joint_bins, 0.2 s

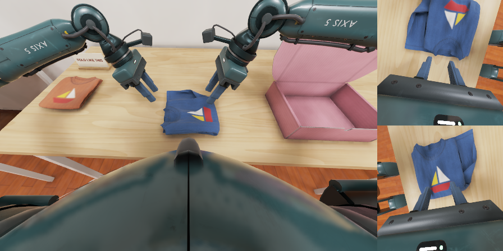R joints 107 42 -99 111 -68 67 -23, 414 -69 898, 0 39 -92, 100 -2 0, 48. L joints 87 49 -78 108 -75 79 -32, 436 122 882, -1 -42 -91, -100 1 1, 41. Torso joints 251. Base. Head 0 55. Camera 101 0 1168, 57 0 -82, 0 -100 0

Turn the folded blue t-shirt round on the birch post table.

122 116 131 112 130 124 122 104 123 123 130 108 131 125 112 83 128 128 128 128 128 128
